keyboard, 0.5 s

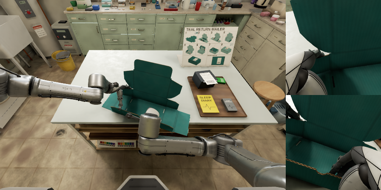R 12 608 321, -25 97 8, 48 5 88, 40, tips 14 22 134, 25 79 135, 6 79 135, -11 79 132. L -94 605 459, 43 84 -32, -22 -25 -94, 104, tips 6 40 114, 25 -142 112, 7 -143 113, -11 -143 108. Base. Head 0 50. Camera 1453, 0 77 64, 100 0 0

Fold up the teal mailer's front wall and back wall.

L> r1 x1 thumb 0 -2 1 index 0 -1 -1
